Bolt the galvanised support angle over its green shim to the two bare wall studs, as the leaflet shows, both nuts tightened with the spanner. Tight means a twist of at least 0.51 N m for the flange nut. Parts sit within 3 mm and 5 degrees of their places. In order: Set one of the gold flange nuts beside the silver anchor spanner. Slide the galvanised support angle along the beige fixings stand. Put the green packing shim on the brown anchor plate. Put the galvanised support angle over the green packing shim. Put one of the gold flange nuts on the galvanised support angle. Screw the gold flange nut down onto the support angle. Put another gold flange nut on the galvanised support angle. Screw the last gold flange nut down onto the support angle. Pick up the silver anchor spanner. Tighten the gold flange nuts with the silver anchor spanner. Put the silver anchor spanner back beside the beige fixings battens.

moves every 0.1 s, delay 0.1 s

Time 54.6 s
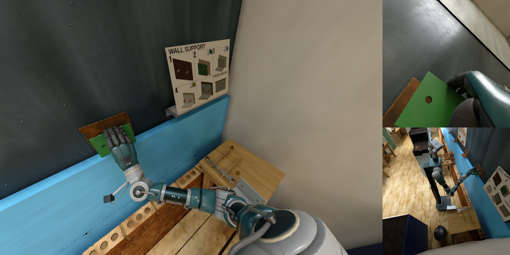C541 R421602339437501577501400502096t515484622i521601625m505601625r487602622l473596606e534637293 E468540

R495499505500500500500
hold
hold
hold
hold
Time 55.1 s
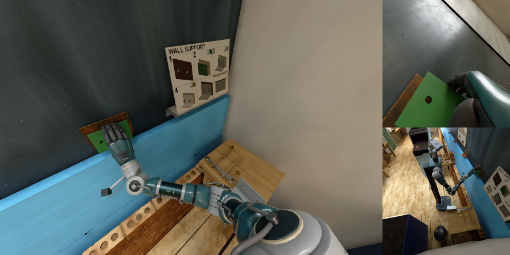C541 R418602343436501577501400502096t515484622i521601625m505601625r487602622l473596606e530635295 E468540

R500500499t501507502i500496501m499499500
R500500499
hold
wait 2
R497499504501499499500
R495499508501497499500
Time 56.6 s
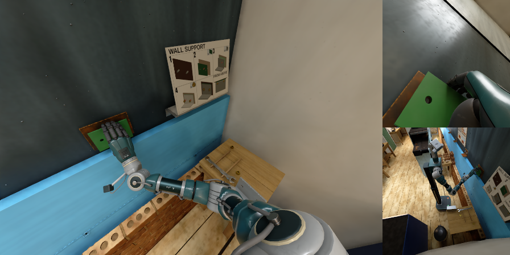C541 R416603346434501575500400501096t515485622i521601625m504602625r487602622l473596606e530633297 E468540

R498499500
R498499501
R497499501
R497499501
R497499501
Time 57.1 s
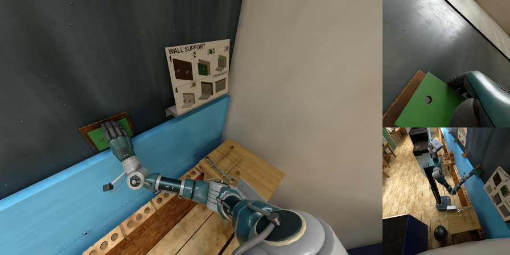C541 R415602347434501575500400501096t515485622i521601625m504602625r487602622l473596606e529633298 E468540

hold
R499499499
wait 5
R500499498
hold
hold
hold
R496499502
R493499506
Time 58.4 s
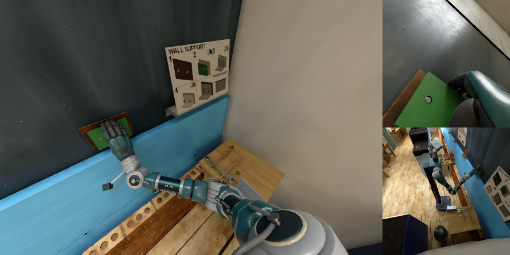C541 R415602348434501575500400501096t515485622i521601625m504602625r487602622l473596606e528633298 E468540

R493499505
hold
hold
hold
hold
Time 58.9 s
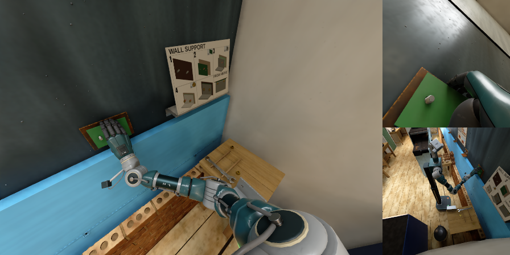C541 R413602350434501575500400501096t515485622i521601625m504601625r487602622l473596606e526632299 E468540

Rt499505502i500497501m501499501
Rt500502500i500499500m500499500
Rt501500500i500501500m500501500r500501500
Rt500499500i500502500m500502500r500502500l500501499
Rt501499500i500502500m500503500r500503500l500502499
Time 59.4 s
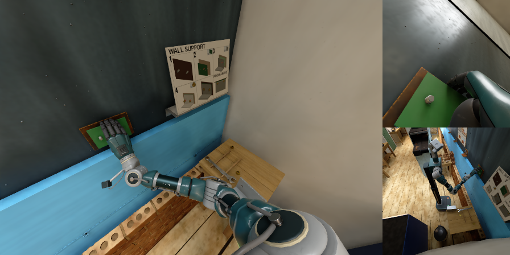C541 R413602350434501575500400501096t515483621i521602625m504601625r487602622l473596606e526632299 E468540

Rt500499500i500502500m500503500r500503500l500503499
Rt500498499i500504498m500505499r500505498l500506497
Rt500494496i500510495m500510496r500510495l500512493
Rt500494496i500514493m500510495r500510495l500511493
Rt500498498r500506497
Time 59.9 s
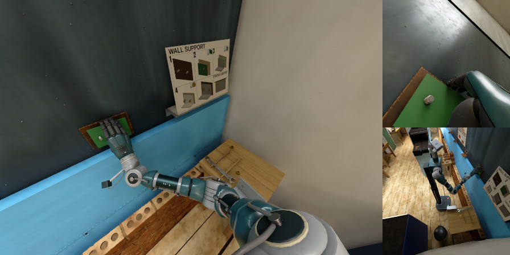C541 R413602350434501575500400501096t515479619i521605624m504608624r487609620l473602603e526632299 E468540

Rl499504497
Rl499503498
Rt500501500
Rt500501499
Rt500502500
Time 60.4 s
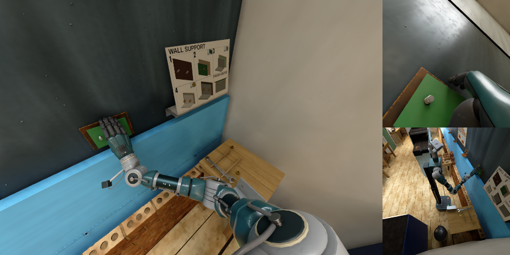C541 R413602350434501575500400501096t515477618i521614621m504615620r487615617l472612597e526632299 E468540

hold
R501500497
R508500489
R515502480499500499500
R516507479495500495500
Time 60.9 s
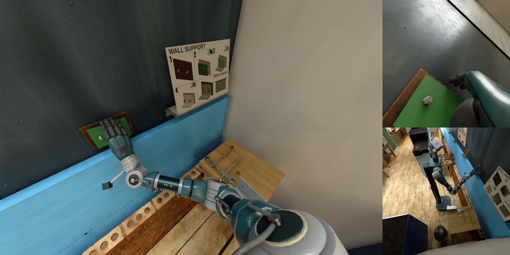C541 R416603346434502575500400502096t515480618i521614621m504615620r487615617l472613596e530633297 E468540

R511512484490500491500
R506516488487500489500
R504518490486500488500
R503518490486499487500e508506490
R503518491486499487500e507501498
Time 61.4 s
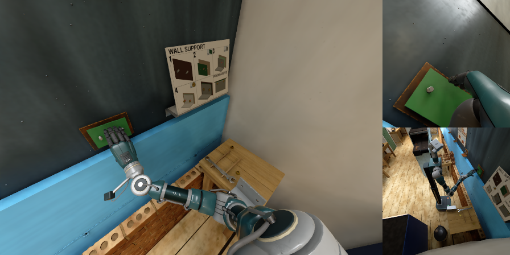C541 R420612341437530572481405523096t515480618i521614621m504615620r487615617l472613596e536639289 E468540

R501516494488500488500
R498513497491500491500
R495507502495500495500
R492502506
R491499509
